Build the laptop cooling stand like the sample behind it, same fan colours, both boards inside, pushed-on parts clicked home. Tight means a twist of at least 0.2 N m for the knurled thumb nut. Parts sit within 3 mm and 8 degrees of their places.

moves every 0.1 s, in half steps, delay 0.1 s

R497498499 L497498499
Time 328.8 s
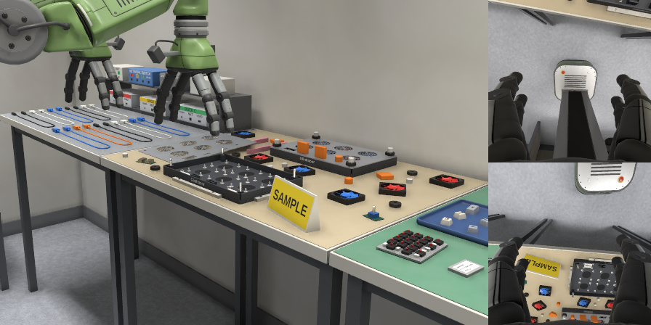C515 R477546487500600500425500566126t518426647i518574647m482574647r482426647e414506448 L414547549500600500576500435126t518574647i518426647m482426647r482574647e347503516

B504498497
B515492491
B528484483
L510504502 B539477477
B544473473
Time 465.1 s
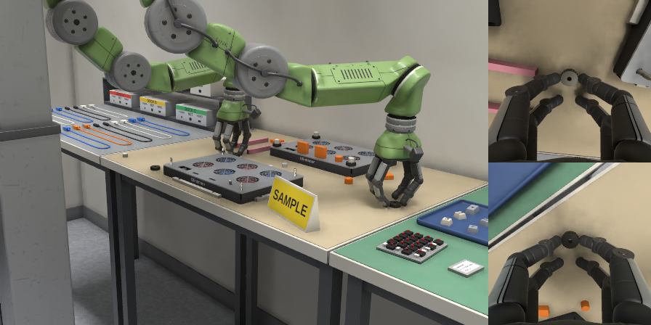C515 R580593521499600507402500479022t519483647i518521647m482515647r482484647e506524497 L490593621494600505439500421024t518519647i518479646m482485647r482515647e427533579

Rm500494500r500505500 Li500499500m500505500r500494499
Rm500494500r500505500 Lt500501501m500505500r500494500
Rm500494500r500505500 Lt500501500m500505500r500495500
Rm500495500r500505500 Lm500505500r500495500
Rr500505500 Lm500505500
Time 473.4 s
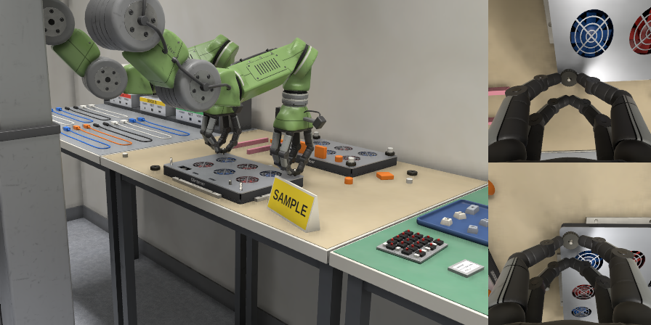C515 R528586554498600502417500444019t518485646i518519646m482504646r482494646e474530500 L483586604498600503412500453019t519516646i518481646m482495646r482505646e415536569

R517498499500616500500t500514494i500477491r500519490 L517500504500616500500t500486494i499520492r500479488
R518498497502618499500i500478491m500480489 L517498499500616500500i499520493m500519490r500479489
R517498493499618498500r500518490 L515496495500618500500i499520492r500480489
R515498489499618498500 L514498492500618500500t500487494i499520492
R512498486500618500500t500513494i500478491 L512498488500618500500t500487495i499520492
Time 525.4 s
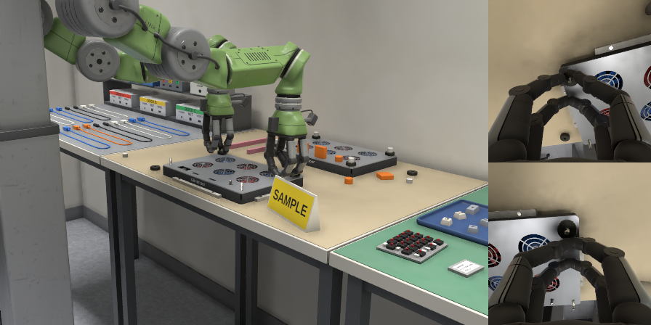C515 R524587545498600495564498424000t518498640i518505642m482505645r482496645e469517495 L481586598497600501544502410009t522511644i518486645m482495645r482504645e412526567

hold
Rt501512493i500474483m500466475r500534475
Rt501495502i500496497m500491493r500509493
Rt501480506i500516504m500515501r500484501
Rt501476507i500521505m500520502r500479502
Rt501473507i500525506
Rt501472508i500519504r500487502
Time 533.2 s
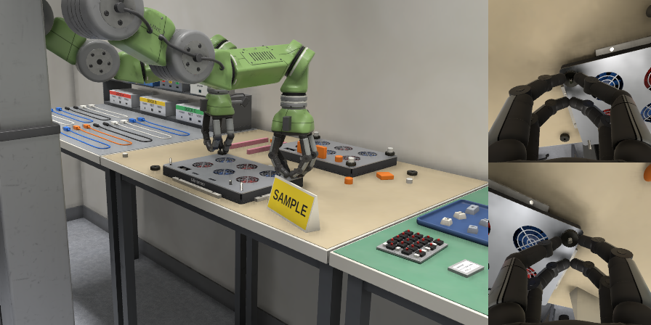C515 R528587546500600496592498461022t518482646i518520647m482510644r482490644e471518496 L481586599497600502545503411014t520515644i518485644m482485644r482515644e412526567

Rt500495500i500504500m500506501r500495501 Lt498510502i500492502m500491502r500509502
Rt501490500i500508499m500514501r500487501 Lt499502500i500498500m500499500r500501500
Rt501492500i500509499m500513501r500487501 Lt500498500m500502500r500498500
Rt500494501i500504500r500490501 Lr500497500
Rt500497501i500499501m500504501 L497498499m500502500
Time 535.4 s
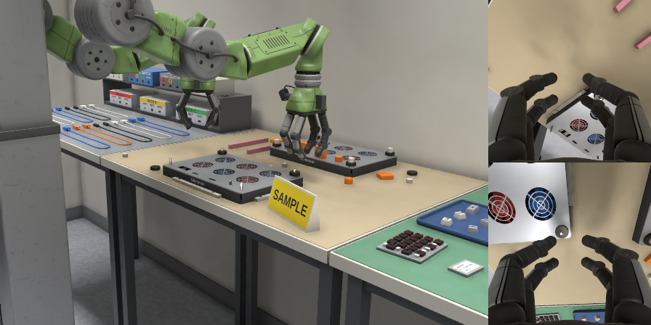C515 R536575550500600499572500569035t519475646i518525646m482525647r482475646e476517500 L466572615498600500600502506034t519525647i518475646m482475647r482525647e407525569

R525490513503410501500 L455482548503410501500
R526490510503410501500 L455484548502410499500
R526488510503408501500 L457482547502410499500
R526490510504408498500 L457482547502410499500
R524488511504408498500 L457482547502410499500e499490518
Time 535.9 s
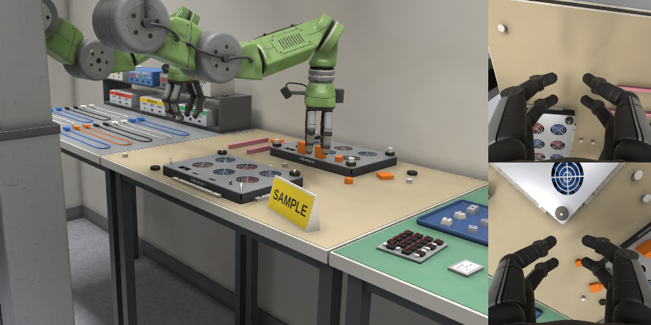C515 R544572554498600501489498599035t519475646i518525646m482525647r482475646e484519506 L454567629499600500556501583034t519525647i518475646m482475647r482525647e405526573

R524488511504408498500 L455484548502410499500e497482519
R527488512504410498500e516498511 L455484548500410500500e499484522
R526492510504410498500 L455484548500410500500e500486524
R526490510504408498500e517496510 L458482549503410501500e500484524
R526490510506408498500e514494507 L459482546503412501500e500486526
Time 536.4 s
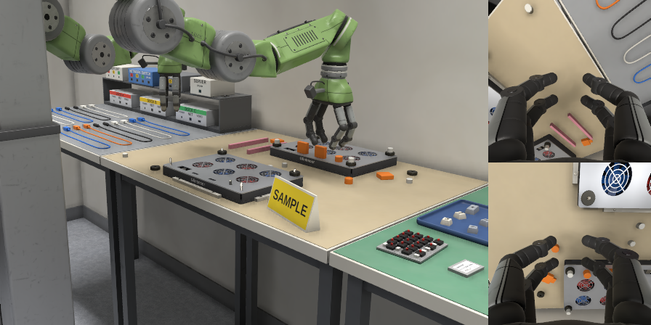C515 R551570557498600503419496558035t519475646i518525646m482525647r482475646e491518510 L443563642499600500476500597034t519525647i518475646m482475647r482525647e404522579

R525488513506410498500e513492505 L460486543502416499500e498490525
R524490511503408497500 L470500531502438499500
R526488510505408496500 L483516516500462500500
R526492510505410496500 L492514506500482500500
R524496509505416496500
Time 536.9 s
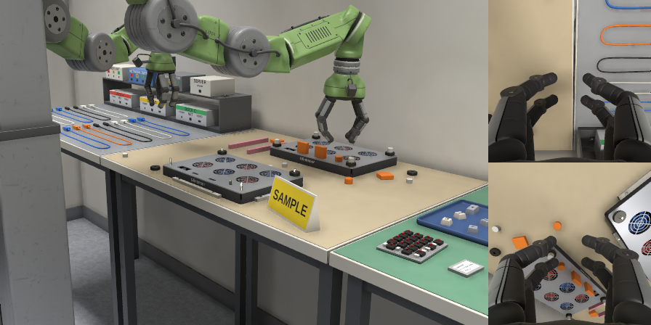C515 R558568561497600505402498479035t519475647i518525646m482525647r482475646e498516513 L436563649500600499433500575034t519525647i518475646m482475647r482525647e404522583

R518506505505434496500
R510514502503458497500
R502512499501480497500
Re506522504
R497500499
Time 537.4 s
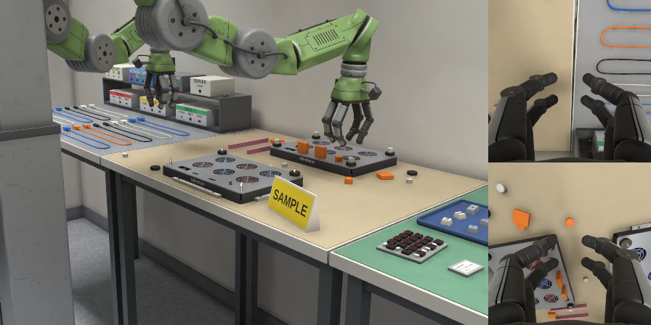C515 R561570562497600506415500447035t519475647i518525646m482525647r482475646e500518514 L436563649500600500433500575034t519525647i518475646m482475647r482525647e404522582

R498500501500500500500
hold
R499498498
B505498500
B515494500
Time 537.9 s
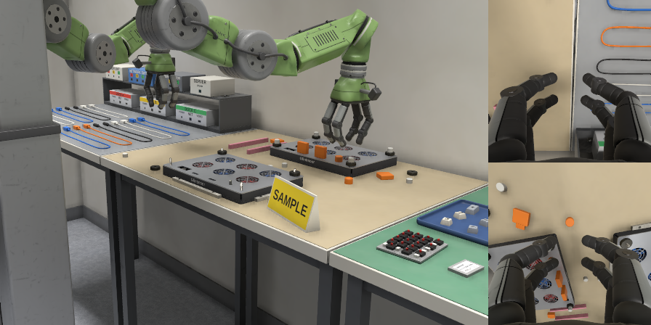C515 R561570562497600506415500447035t519475647i518525646m482525647r482475646e501518515 L436563649500600500434500575034t519525647i518475646m482475647r482525647e404522583

L502500499 B527490501
Re500510500 B537486501
B544483501
B548481501
B549481501
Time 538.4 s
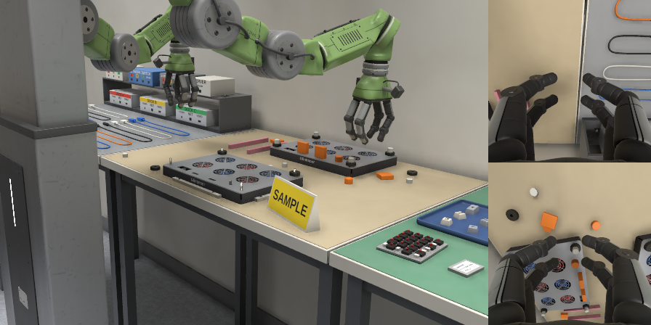C515 R578570569497600506415500447035t519475646i518525646m482525647r482475646e515519520 L453564656500600500433500575034t519525647i518475646m482475647r482525647e418522588

B546482501
B540484501
B533487501
B523491500
B511496500
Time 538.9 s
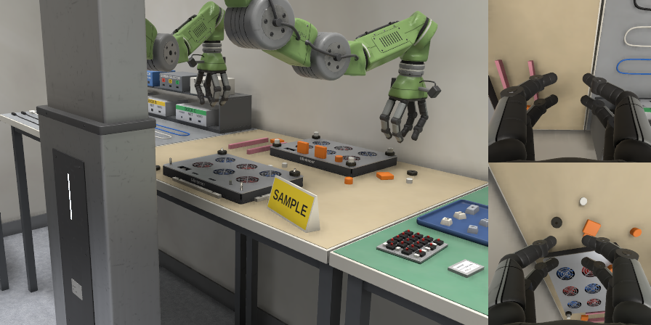C515 R601570578496600506416500446035t519475647i518525646m482525647r482475646e540519530 L476564665499600500433500574034t519525647i518475646m482475647r482525647e443522597

hold
hold
hold
hold
hold
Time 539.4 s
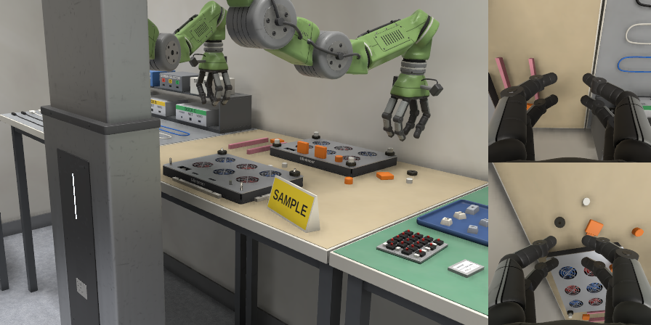C515 R600569578497600506416501446035t519475646i518525646m482525647r482475646e540519530 L475563664500600500433500574034t519525647i518475646m482475647r482525647e443522598

hold
hold
hold
hold
hold
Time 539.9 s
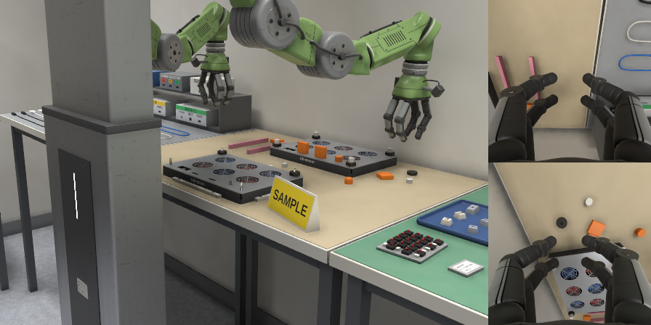C515 R601570578497600506416500446035t519475647i518525646m482525647r482475646e540519531 L476564665500600500433500574034t519525647i518475646m482475647r482525647e444522598

R504512505i500499500m500499500r500501500
R511528510t500506499i500491498m500491498r500509498
R515542515t500502500i500499500m500498500r500502500
R518546516t500507499i500491498m500491498r500509498
R511540510t500498501i500503501m500503501r500497501
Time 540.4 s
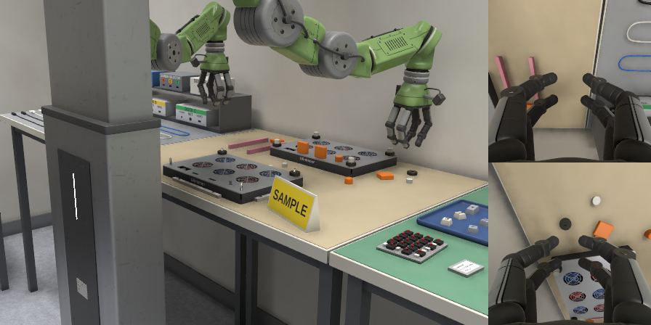C515 R604578582496600505416499446026t519479646i518520646m482520646r482480646e543519533 L476564665500600500433500574034t519525647i518475646m482475647r482525647e444522598

R503530503
R497516499
R497504499502500499500t500499500
R499498498
hold
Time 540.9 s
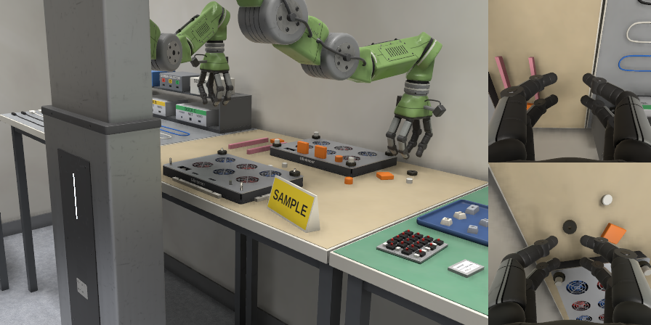C515 R604582582496600506416500446031t519477647i518523647m482523647r482477647e544520533 L476564665500600500433500574034t519525647i518475646m482475647r482525647e443522598

R499500498
R500512496
R499526494
R499536492
R499538494
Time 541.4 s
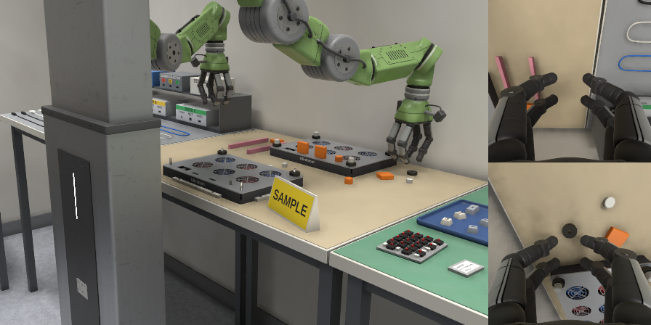C515 R605587581496600506416500446031t519477647i518523647m482523647r482477647e544521533 L476564665500600500433500574034t519525647i518475646m482475647r482525647e444522598

R500536496
R499528498
R499514498
hold
hold
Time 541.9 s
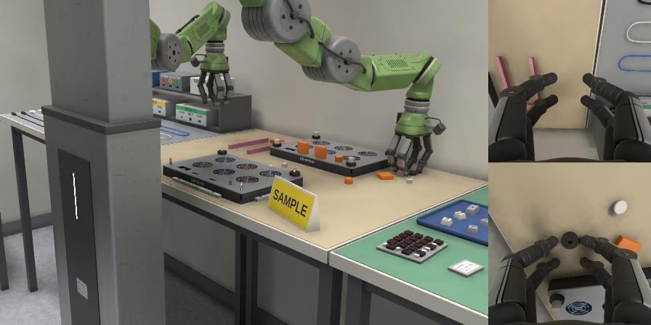C515 R605593581496600506416500446031t519477647i518523646m482523647r482477647e544521533 L476564665500600500433500574034t519525647i518475646m482475647r482525647e444522598

Rt500505500i500496500m500495500r500505500
hold
Rt500505500m500495500r500505500
Rt500505500i500495500m500495500r500505500
Rt500505500m500495500r500505500
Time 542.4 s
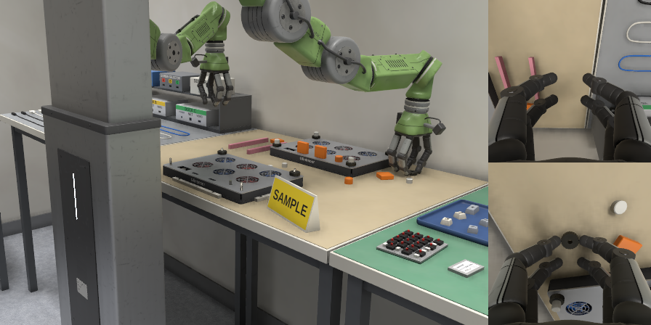C515 R605593581497600506416500446024t519481647i518521647m482518647r482482647e544521533 L476564665500600500433500574034t519525647i518475646m482475647r482525647e444522598

Rt500501500i500501500m500495500r500505500
Rm500495500r500505500
Rm500495500r500505500
Rm500495500r500505500
Rm500495500r500505500
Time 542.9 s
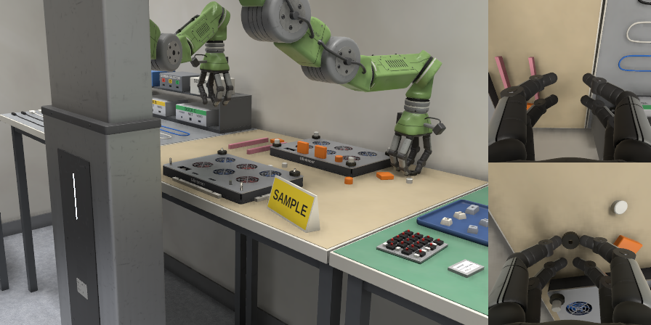C515 R605593581497600506416501446024t519482647i518522646m482510647r482490647e544522533 L476564665500600500433500574034t519525647i518475646m482475647r482525647e444522598

Rm500494500r500505500
Rt500501499i500499500m500499499r500501499
Rt500510496i500487496m500488494r500511494
Rt500518492i500476490m500478486r500522486
Rt500523490i500468485m500471482r500529482
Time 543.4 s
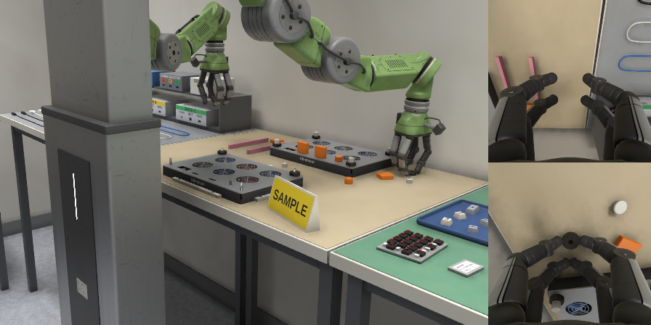C515 R605593581497600506416500446020t519485646i518521646m482505645r482494645e544522533 L476564665500600500433500574034t519525647i518475646m482475647r482525647e444522598

Rt500521490
R499490498m500473483
R499472498500502500500t500517492i500472488m500476486r500524486
R497444493500516500500t500516493i500474489m500477487r500522487
R491422480499538503500t500510496i500483494m500486493r500514493
